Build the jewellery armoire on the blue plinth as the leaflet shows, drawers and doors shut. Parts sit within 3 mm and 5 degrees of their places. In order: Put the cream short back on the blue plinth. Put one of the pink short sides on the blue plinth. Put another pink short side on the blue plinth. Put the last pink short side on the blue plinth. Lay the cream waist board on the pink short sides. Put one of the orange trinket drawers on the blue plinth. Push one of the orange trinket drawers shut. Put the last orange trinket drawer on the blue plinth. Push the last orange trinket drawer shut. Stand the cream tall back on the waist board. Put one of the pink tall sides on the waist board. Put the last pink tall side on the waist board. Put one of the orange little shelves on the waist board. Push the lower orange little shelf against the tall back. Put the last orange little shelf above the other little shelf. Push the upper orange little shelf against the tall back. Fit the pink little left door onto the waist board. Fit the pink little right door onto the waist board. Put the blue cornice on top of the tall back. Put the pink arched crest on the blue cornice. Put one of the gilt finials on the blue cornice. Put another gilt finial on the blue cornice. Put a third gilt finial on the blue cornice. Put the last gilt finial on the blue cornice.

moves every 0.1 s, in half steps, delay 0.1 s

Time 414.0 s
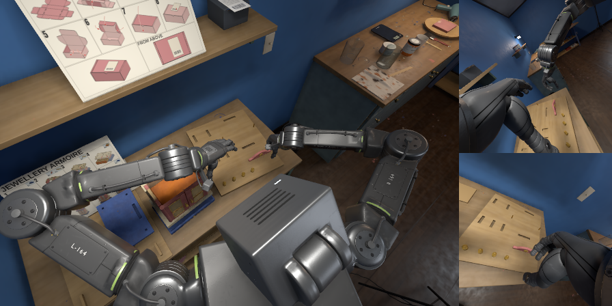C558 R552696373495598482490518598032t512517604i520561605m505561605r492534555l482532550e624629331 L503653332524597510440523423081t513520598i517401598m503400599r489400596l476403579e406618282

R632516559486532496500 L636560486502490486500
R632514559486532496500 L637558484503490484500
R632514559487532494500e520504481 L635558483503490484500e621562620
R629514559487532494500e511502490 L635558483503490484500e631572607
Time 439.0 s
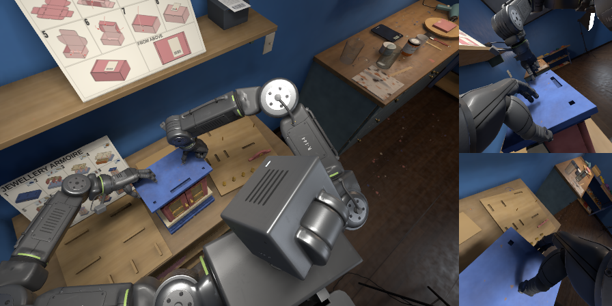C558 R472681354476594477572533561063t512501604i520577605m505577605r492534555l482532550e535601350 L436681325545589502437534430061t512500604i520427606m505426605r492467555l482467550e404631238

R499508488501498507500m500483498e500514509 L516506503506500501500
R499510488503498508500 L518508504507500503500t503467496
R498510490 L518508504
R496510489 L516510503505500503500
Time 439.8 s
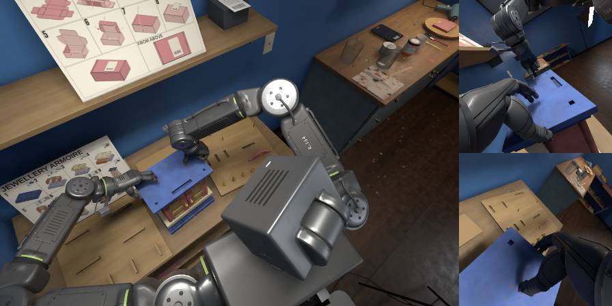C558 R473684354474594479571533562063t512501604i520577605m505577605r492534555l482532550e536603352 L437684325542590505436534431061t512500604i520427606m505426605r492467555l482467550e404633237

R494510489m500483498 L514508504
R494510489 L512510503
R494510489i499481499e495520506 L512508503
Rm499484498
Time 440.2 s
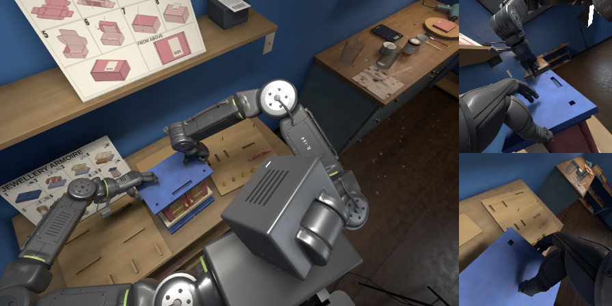C558 R473686354474594479571533562063t512501604i520577606m506577605r492534555l482532550e536604352 L437686325542590505436534431062t512501604i520427606m505426605r492467555l482467550e404634237

hold
hold
hold
R495500491t500497500i499485500m500488499 L513500501t502472499i500495500m500495500
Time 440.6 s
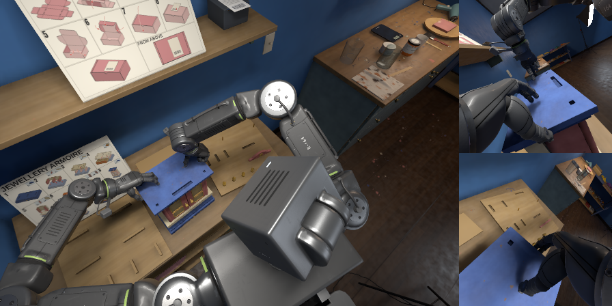C558 R473687354474594480571533562063t512501604i520577605m505577605r492534555l482532550e536605353 L437686325542590506436534431062t512501604i520427606m505426605r492467555l482467550e404635237

R497500492t500495500i499488502m500491500e494496495 L511500501502500496500t502473499
R501500494i499489502m500492500e494492493 L507500499
R503500497i499490502m500493500e495488491 L503500495t502473499
R506502501i499490501m500493500e502492496 L499500493t502475499
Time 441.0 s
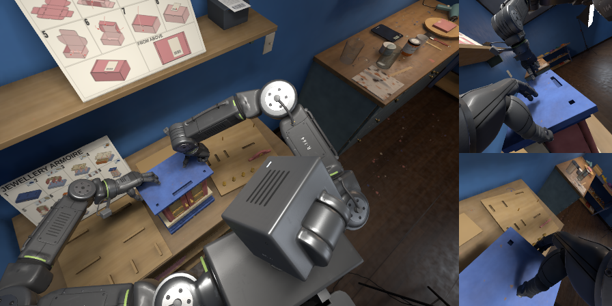C558 R473686354474594480571533562068t512497604i520578606m505578605r492534555l482532550e536604352 L437686324543590506436535431065t512499604i520422606m505422605r492467555l482467550e404635237

R509502504i499491501m500494500e504496500 L498498490
R513502506i499493500m500496500 L496498489t501480499
R515500507i500495500m500498500 L496496489t501483499
R513500506i500497500m500500501 L497496492t501487500
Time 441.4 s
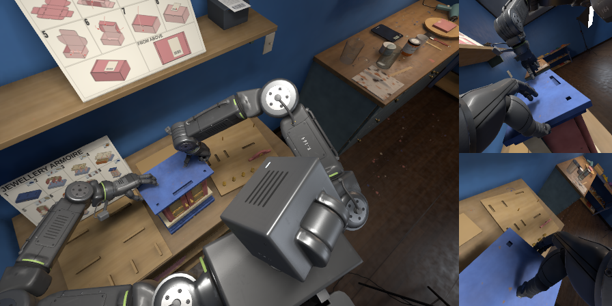C558 R474687355473594479571534562066t512496604i519575607m505575605r492534555l482532550e537603352 L435687323543590506436535432056t513490605i520422606m505422605r492467555l482467550e404635236

Ri500501500m500503500 Lt501492500
Ri500503500m500507500 Lt501496500
Ri500507499m500507499 Lt500500499
R504498500i500507498 Lt500502500
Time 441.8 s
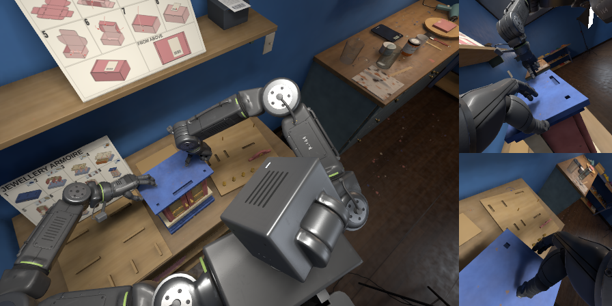C558 R475687356473594479570535562068t512496604i520575607m505579606r492534555l482532550e538603352 L434686322544590506436536432052t513486605i520422606m505422605r492467555l482467550e404635235

Ri500506499 Lt500504500
Lt500506500
Lt500507499
R504498500 L505498498t500508499
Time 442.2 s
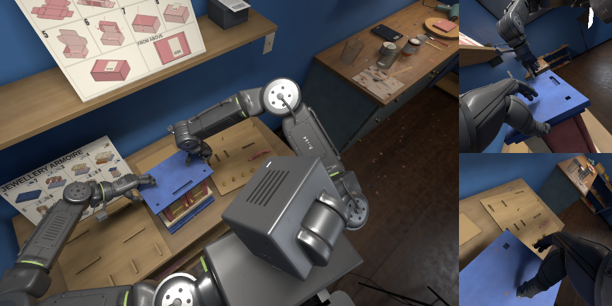C558 R475687356473594478570535562074t512496604i520583605m506582605r492534555l482532550e538603352 L435686322544590506436536432058t513492605i520422606m505422605r492467555l482467550e404635235

Lt500507500
R506498501 L507498499t500505500
hold
hold
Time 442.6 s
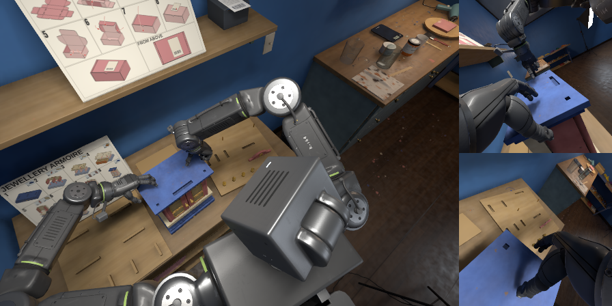C558 R475687356473594478570535562074t512496604i520583606m506583605r492534555l482532550e538603352 L435686322544590506436536432066t513500605i520422606m505422605r492467555l482467550e404635235

hold
hold
R510474502500498500500t501506500i500495500m500494500 L498472495
R519456511500496500500t501512500i500490500m500488500 L493442492499498502500
R545474527504484500500t500512500i500489500m500488500 L484406491501494507500
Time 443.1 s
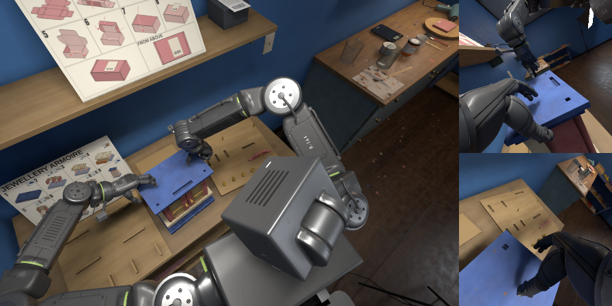C558 R476685356473594478570535562067t512500605i520579606m505579605r492534555l482532550e538602352 L435685322544590506436536432066t513500605i520422606m505422605r492467555l482467550e404635235

R570514543507470499500t500512500i500490500m500488500 L480382491500488513500
R589550556512460499500t500511500i500489500m500489500 L475368493501484518500
R598570565512454497500t500504500i500494500m500495500e572528544 L472360494499480522500
R600578566512452497500t500503500i500495500m500496500e574536545 L469358495501478522500
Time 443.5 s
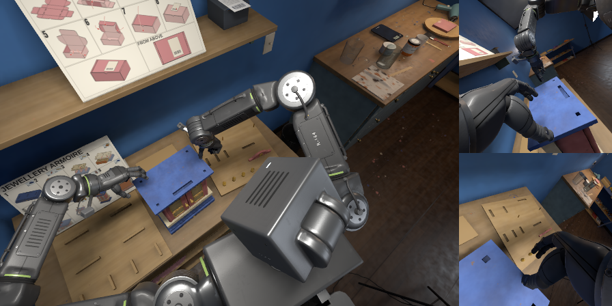C558 R486687363477595478560532573038t513514605i520565606m505564605r492534555l482532550e547600356 L431667321537592509438532428066t513500605i520422606m505421605r492467555l482467550e405632229

R600580566512452497500t500502500e582548547 L468358494501478522500
R600580564514452498500t501514497i500492498m500493498r500500499l500501499e594568550 L468358494501478522500
R601580562514452498500t500501500i500498500m500499500r500500501l500500501e612586549 L468358494501478522500
R601580562514452498500t500499500i500501500e623602544 L469360495501480522500
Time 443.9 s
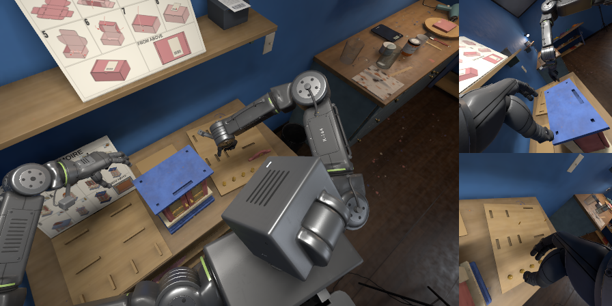C558 R501699374484597480539525588025t513522604i520559605m505559604r492534555l482533549e560607363 L424646321524596513444525421066t513500605i520422606m505421605r492467555l482467550e406629227

R600582564514452498500m500503501e631610532 L471366496501480522500
R602582565514452498500i500501500e631612516 L476384495500482520500
R601582567517452497500e636610501 L482406496500486515500
R602580565517452497500t500499500e631606488 L489440495
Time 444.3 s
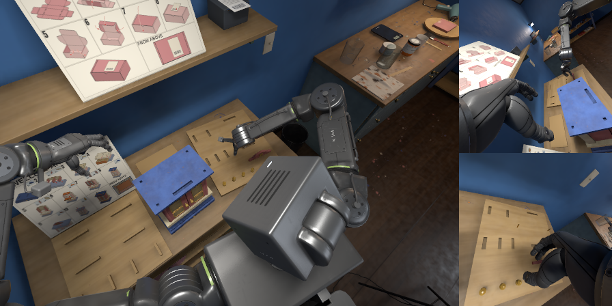C558 R516712384490598483515519597031t513518604i520562605m505561605r492534556l482532551e579623369 L419626320512598515450519415066t513500605i520422606m505421605r492467555l482467550e407622230

R602580565517454497500e622592475 L495466496
R602580565514454498500e607578468 L499486497501498503500
R603580567514452498500e588564466
R601582567514452498500e572548467
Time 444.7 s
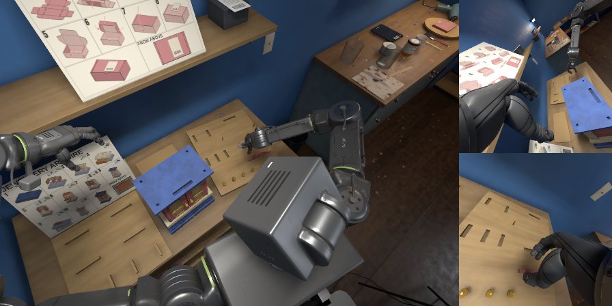C558 R532725394495599488490511599032t513517604i520561605m505562605r492534556l482532551e599638366 L418620320509598515452517414066t513500605i520422606m505421605r492467555l482467550e407619232

R602582565516452499500e558544470
R599578563516454499500e546540473
R593574561514456498500
R575568548512464499500
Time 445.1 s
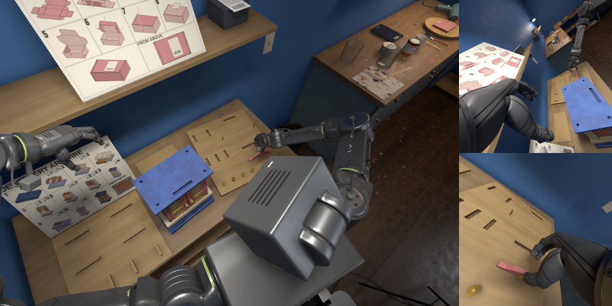C558 R547738405499600495465504594032t513517604i520561605m505562605r492534556l482532551e609645361 L418620320509598515452518414066t513500605i520422606m505421605r492467555l482467550e407619231

R553562533507474499500
R530542516
R515524507503494499500
L502500496
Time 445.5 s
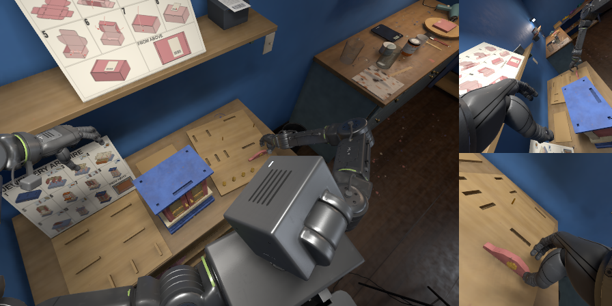C558 R556747410500600499452501588032t513517604i520561605m505562605r492534556l482532551e611650359 L418620320508598515452517414066t513500605i520422606m505421605r492467555l482467550e407619231

R503502499
hold
hold
hold
hold
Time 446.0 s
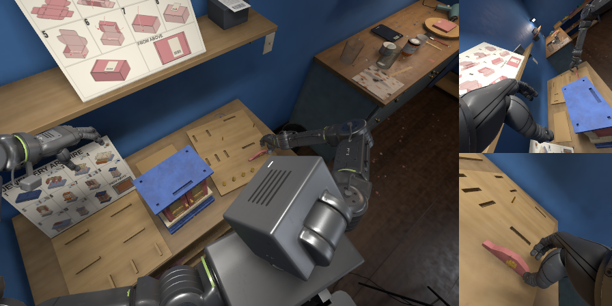C558 R556748410500600499452501588032t513517604i520561605m505562605r492534556l482532551e611651359 L418620320509598515452517414066t513500605i520422606m505421605r492467555l482467550e407619231

R498498499 L501500498
hold
R498498499
L501498498
L501498498
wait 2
R503522499502500501500t500504500i500495500m500495500
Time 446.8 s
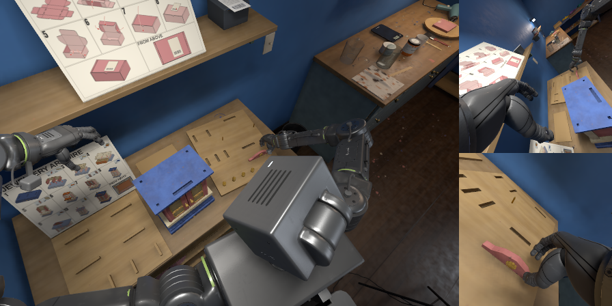C558 R556748411500600499452501588032t513517604i520561605m505562605r492534556l482532551e610651359 L418620320509598515452517414066t513500605i520422606m505421605r492467555l482467550e407619231

R503542499
R503556499t500504500i500495500m500495500
R501554498t500503500i500495500m500495500
R501538498t500503500i500495500m500495500
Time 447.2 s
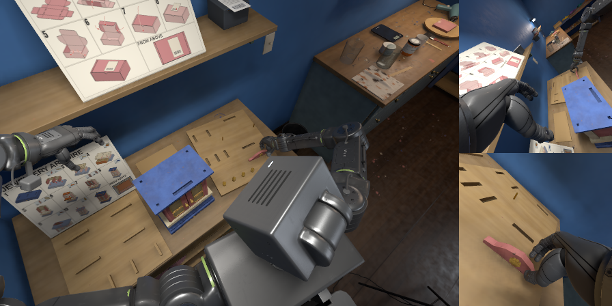C558 R556754411500600500452500588023t513521604i520556605m505556605r492534556l482532551e609655359 L418620320508598515452517414066t513500605i520422606m505421605r492467555l482467550e407619231

Rt500503500i500495500m500495500
Rt500504500i500495500m500495500
Ri500495500m500495500
Rt500504500i500495500m500495500
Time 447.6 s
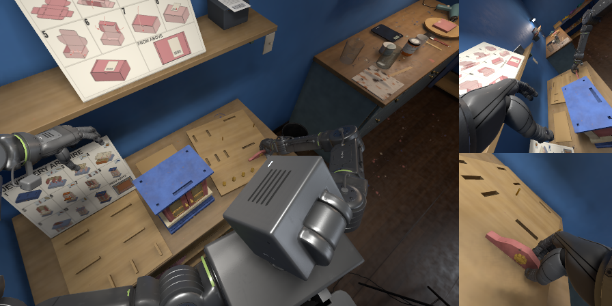C558 R556757411500600500452500588012t513525604i520550606m505550605r492534556l482532551e607658359 L418620320509598515452517414066t513500605i520422606m505421605r492467555l482467550e407619231

Rt500504500i500494500m500495500
Rt500501500i500498500m500499500
Rt501514495i498493496m499493496r500500498l501501498
Rt503528487i497487493m499487492
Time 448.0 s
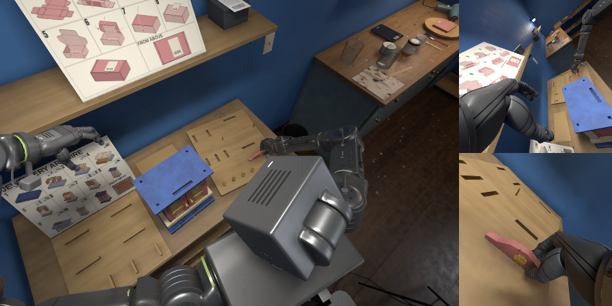C558 R556757411500600500452500588009t513525605i520547606m506547606r492534556l482532550e607659359 L418620320509598515452518414066t513500605i520422606m505421605r492467555l482467550e407619231

Rt505536480i496482490m498483489r500500497l501500498
Rt504534481i496483491l500500498
Rt504534481i495482491m496483490r500500498l500500498
Rr500500498l500500498
